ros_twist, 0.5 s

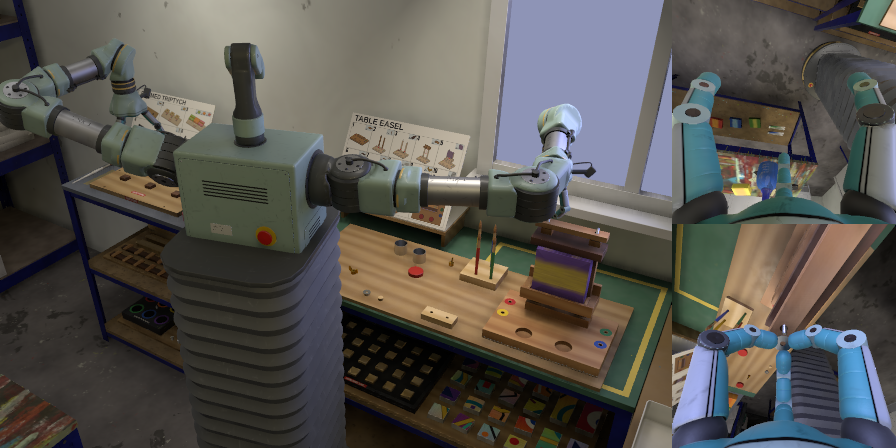R 353 -614 328, 0 0 -100, -97 24 0, 15, tips 0 -17 133, 13 7 132, -13 7 132. L 243 459 441, 0 0 -100, 48 -88 0, 142, tips 0 82 147, 71 -41 147, -71 -41 147. Base. Camera -1136 -600 1131, 81 29 -50, 32 -95 -3

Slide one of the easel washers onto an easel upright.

right_twist: {linear: {x: 0.001, y: -0.009, z: -0.002}, angular: {x: 0.00, y: -0.01, z: 0.00}}
right_gripper: {position: 0.001}
right_thumb: {thumb_x: 0.000, thumb_y: 0.000, thumb_z: 0.000}
right_index: {index_x: 0.000, index_y: 0.000, index_z: 0.000}
right_middle: {middle_x: 0.000, middle_y: 0.000, middle_z: 0.000}
left_twist: {linear: {x: 0.000, y: 0.000, z: 0.000}, angular: {x: 0.00, y: 0.00, z: 0.00}}
left_gripper: {position: 0.142}
left_thumb: {thumb_x: 0.000, thumb_y: 0.000, thumb_z: 0.000}
left_index: {index_x: 0.000, index_y: 0.000, index_z: 0.000}
left_middle: {middle_x: 0.000, middle_y: 0.000, middle_z: 0.000}
cmd_vel: {linear: {x: 0.000, y: 0.000}, angular: {z: 0.000}}
